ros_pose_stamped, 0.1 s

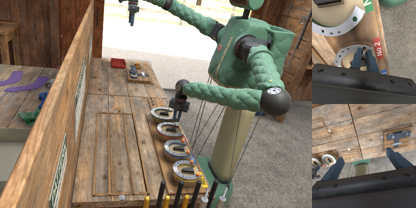R 754 -268 1371, 0 0 -100, 0 -100 0, 110. L 505 331 953, 0 0 -100, -85 53 0, 14. Base. Camera 975 1531 1664, -24 -86 -44, -97 19 15
right_pose: {position: {x: 0.7538, y: -0.2676, z: 1.3714}, orientation: {x: 1.000, y: 0.000, z: -0.001, w: 0.001}}
right_gripper: {position: 0.1100}
left_pose: {position: {x: 0.5047, y: 0.3311, z: 0.9535}, orientation: {x: 0.483, y: -0.876, z: 0.001, w: 0.000}}
left_gripper: {position: 0.0142}
base: {forward: 0.0000, left: 0.0000, turn_left: 0.000}

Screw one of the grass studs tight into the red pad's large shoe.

right_pose: {position: {x: 0.7558, y: -0.2685, z: 1.3699}, orientation: {x: 1.000, y: 0.000, z: -0.001, w: 0.001}}
left_pose: {position: {x: 0.5051, y: 0.3332, z: 0.9490}, orientation: {x: 0.492, y: -0.871, z: -0.001, w: 0.000}}
left_gripper: {position: 0.0097}
